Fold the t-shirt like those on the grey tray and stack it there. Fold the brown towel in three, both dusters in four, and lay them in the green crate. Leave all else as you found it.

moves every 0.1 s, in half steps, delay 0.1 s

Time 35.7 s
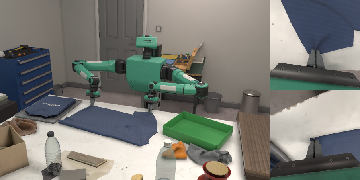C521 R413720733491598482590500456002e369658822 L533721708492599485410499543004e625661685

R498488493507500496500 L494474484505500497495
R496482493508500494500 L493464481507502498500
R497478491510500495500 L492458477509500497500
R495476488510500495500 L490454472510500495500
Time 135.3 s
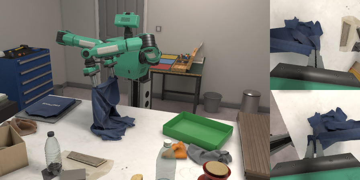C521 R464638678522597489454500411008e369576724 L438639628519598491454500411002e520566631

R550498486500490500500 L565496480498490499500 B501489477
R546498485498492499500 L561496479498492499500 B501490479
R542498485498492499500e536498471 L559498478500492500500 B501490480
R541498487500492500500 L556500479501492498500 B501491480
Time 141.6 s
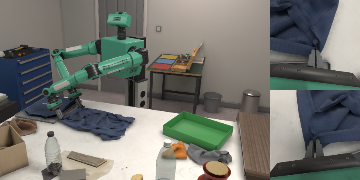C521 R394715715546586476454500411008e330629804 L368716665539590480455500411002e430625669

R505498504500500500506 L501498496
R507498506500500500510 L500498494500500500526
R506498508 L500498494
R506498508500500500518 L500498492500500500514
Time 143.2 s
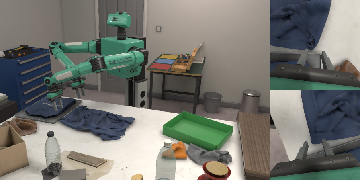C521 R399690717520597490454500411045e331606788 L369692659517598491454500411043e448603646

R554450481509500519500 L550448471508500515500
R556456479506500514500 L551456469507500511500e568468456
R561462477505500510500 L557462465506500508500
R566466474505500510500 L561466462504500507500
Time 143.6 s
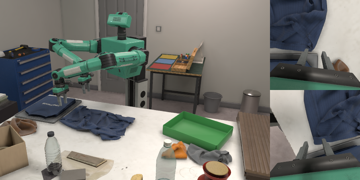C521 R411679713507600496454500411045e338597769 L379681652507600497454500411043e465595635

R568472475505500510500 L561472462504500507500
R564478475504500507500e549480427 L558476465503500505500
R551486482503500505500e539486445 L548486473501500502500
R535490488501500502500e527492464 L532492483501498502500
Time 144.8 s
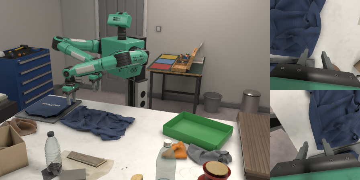C521 R428674706500600500454500411045e351592750 L395675642500600500455500411043e483592627

hold
hold
hold
B500500504
B500500514
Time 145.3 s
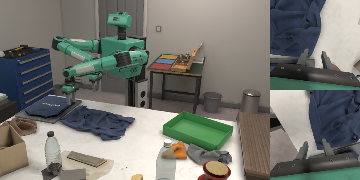C521 R428674706500600500454500411045e351592750 L395675642500600500455500411043e484592627

L501498502 B500499529
B500498544
B499498556
B499499564
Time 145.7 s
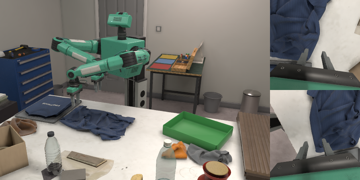C521 R435674701500600500463500407045e355592734 L409675634501600500464500407043e502592629

R501498502 B500499568
B500498568
B499498566
B499498558
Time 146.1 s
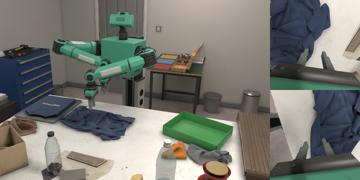C521 R452674693500600500483500401045e366592709 L441675622500600500484500401043e532592637

B500499548
B500499534
B500500520
hold
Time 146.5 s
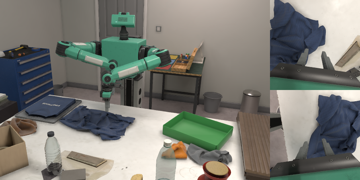C521 R464674690500600500497500400045e375592696 L462675618500600500498500400043e548592643

hold
hold
hold
hold
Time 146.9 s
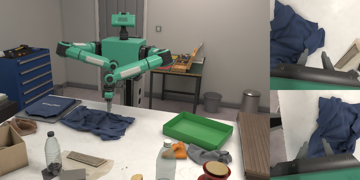C521 R464674690500600500497500400045e375592696 L462675618500600500498500400043e548592643

R514506496500506500500 L495504496500506500500
R529514488500512500500 L490512493500512500500
R544522478500516500500 L485520487500516500500
R556526473500520500500 L480524482500520500500
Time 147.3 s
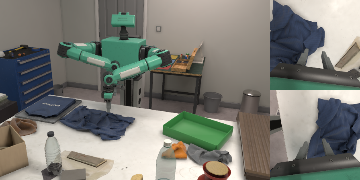C521 R468676687500600501491501400045e381595693 L461677617500600500492500400043e545595642

R562528473498524499500 L480528482500524500500
R562528473498524499500 L480526484498524501500
R562528475500524500500 L478526483498524501500
R560528474500524500500 L479524481500524500500
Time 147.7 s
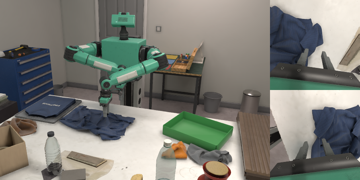C521 R482683681500600501474501404045e395601688 L456683612500600500474500403043e539600641

R558530474498522499500 L480526482500522500500
R556528475498520499500 L480524482498520499500
R546520480498518499500 L483520489498518499500
R531514486498514499500 L488512492500514500500
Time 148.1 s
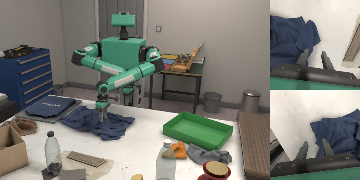C521 R495689675500600501458501409045e408606685 L452689607500600500459500409043e533604641

R516506494
L498500501
hold
hold
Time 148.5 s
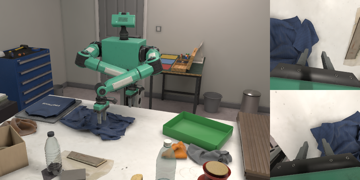C521 R498691673500600500454500411045e410607685 L451691606500600501455501411043e532605641

R503514503 L505514497
R507534504500500500497 L509534490
R509548505 L511550484
R507556504 L509560484
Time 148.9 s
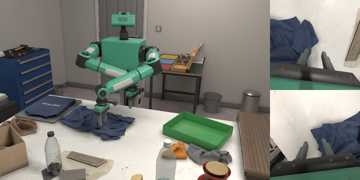C521 R499696673500600500454500411042e412612685 L452696605500600501455501411043e532610641

R505560504 L507562490
R503562505e518536501 L504562495
R501558504 L500560500
R499550504 L499554502
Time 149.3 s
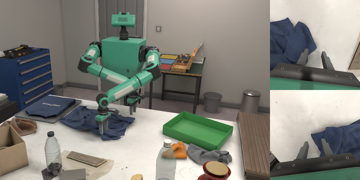C521 R501709674500600500454500411042e416619685 L454710602501600501455501411043e529618641

R499538502 L501540502
R499526502e501536504 L499528504
R499512504 L499512504
L499502504
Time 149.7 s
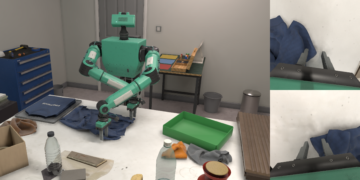C521 R501717674500600500454500411042e416625686 L454719602500600501455501411043e528623642

hold
hold
hold
R499500502 L499500502
R499504502 L499504502
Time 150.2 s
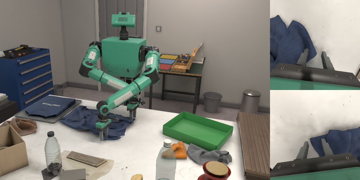C521 R501718674500600500454500411042e416625686 L454719602500600500455501411043e528623642

R499506502 L499506504
R499504502 L499506504
R499504504 L499504502
R499504504 L499504502
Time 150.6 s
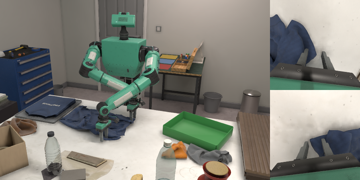C521 R501719674500600500454500411042e416626686 L454721602500600501455501411043e527624642

R499504502 L499504502
R499506502 L499506502
R499506502 L499506502
R498506501500500500495 L499506502500500500494
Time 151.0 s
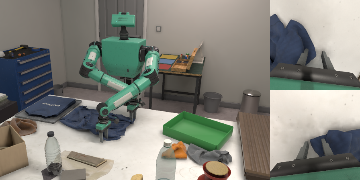C521 R501720674500600500454500411042e416627686 L454722602500600501455501411043e527625642

L501506502
R496504499500500500492 L503506505498500499495
R497504497 L502506507
R497504497501500498495 L502506507498500499494
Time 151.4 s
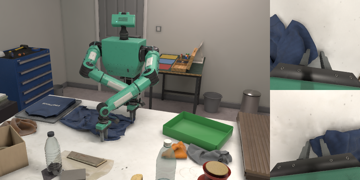C521 R500720673500600500454499411031e417626686 L454722603500600501454501411032e527625642

R495504496 L504506507
R495504496502500499494 L504506507500500500495
R495504496 L504504507
R497506497500500500495 L504506507498500499495
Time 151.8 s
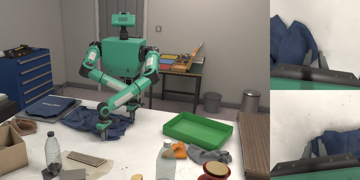C521 R500720672500600500454500411016e416627686 L455722604500600501454501411016e528624642

R495504496 L503506509
R495504496500500500495 L504506507500500500495
L504504507
R495504496500502500496 L504506507500500500497
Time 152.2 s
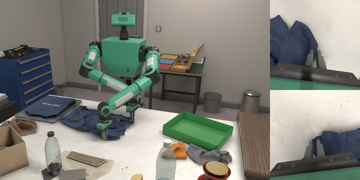C521 R499720671500600500454500411012e416627686 L455722605500600501454500411011e529624642

R495504494 L504506507
R495506496 L504506507499500498495
R495504496 L504506507
R493504494 L504506507
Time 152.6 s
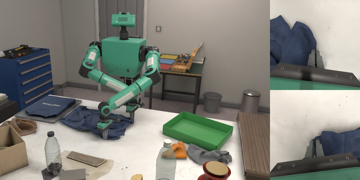C521 R499720671500600500453500411008e415627686 L455722606500600500454500411003e530624642

hold
R496506499
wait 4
R496504499 L501504504
R496496501 L501498504
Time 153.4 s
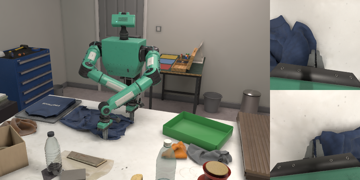C521 R499720670500600500453500412008e415627686 L456722606500600500455500411003e530624642

R494488500 L501488504
R493476502 L498476506
R494466505 L496464505
R492458506500500500495 L498456506499500502500
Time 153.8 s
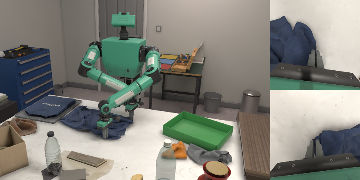C521 R498715670500600500453500412006e413624685 L456717606501600500454500411003e531621642

R491452508501498502500 L499450504501500502500
R489450509 L501448502503500503500
R488448511503500505500 L501446502503500505500
R485446514505502506500 L501444504503500505500
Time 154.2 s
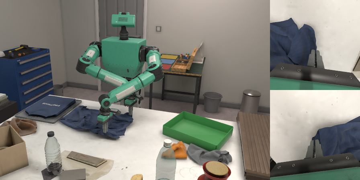C521 R495705671497600501454500411004e411617685 L456706607497600502455500411003e536615641

R484444518503500505500 L502440507503500505500
R482442520502500507500 L502440507502500507500
R481442521504500507500 L500440506504500507500
R479442521505500506500 L496440507
